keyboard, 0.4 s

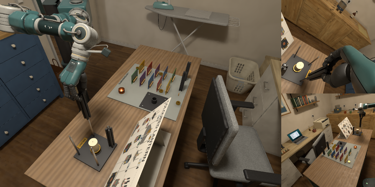R -225 454 450, 0 100 -1, -49 -1 -87, 16, tips 14 30 125, 25 61 126, 6 62 125, -9 35 65, -20 40 54. Base. Camera 769, 1 70 71, 100 -2 0

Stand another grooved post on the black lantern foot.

> a2 f19 s1 x15
